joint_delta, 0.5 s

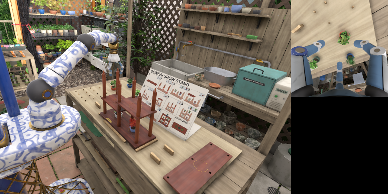R joints -16 51 23 51 -19 81 4, 603 266 176, 0 -2 -100, 86 51 -1, 83, tips 0 -50 146, 43 25 146, -43 25 146. Torso joints 580. Base. Camera -54 -847 640, 60 66 -46, 77 -64 8

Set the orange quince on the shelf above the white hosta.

R481550488497493449516501t500500500i500500500m500500500 B500500500
